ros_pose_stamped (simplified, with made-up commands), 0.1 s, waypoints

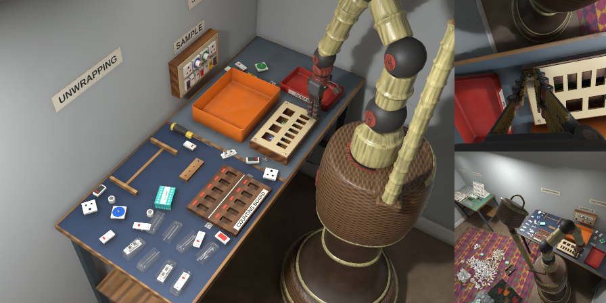R 252 -276 65, 0 0 -100, 48 88 0, 16. Base. Camera 248 1228 1474, 16 -64 -75, -97 -24 0
pose: {position: {x: 0.2517, y: -0.2762, z: 0.0652}, orientation: {x: -0.250, y: -0.968, z: 0.000, w: 0.002}}
gripper: {position: 0.0157}
base: {forward: 0.0000, left: 0.0000, turn_left: 0.000}

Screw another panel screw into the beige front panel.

pose: {position: {x: 0.2518, y: -0.2719, z: 0.0647}, orientation: {x: 0.118, y: -0.993, z: 0.001, w: 0.003}}
base: {forward: 0.0000, left: -0.0002, turn_left: 0.000}
